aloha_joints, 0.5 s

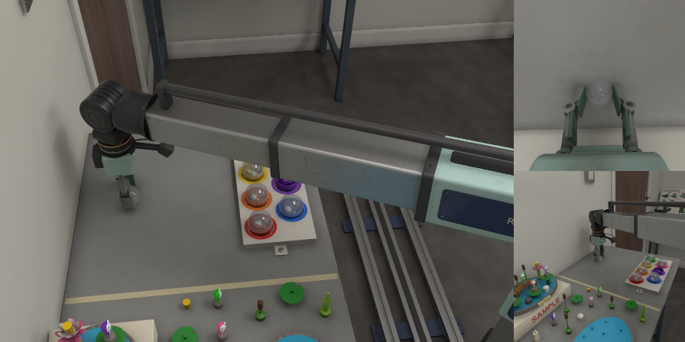R joints 70 85 204 204 0 -85 -29, 344 -813 16, 0 0 -100, 65 76 0, 44. Torso joints 624. Base. Camera 720 -101 861, -51 -48 -72, -68 73 0
[1.224, 1.489, 0.204, 0.204, -0.002, -1.490, -0.511, 0.46, 0.624, 0.000, 0.000, 0.000]

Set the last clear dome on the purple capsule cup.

[1.270, 1.551, 0.168, 0.168, -0.002, -1.552, -0.557, 0.43, 0.624, 0.000, 0.000, 0.000]
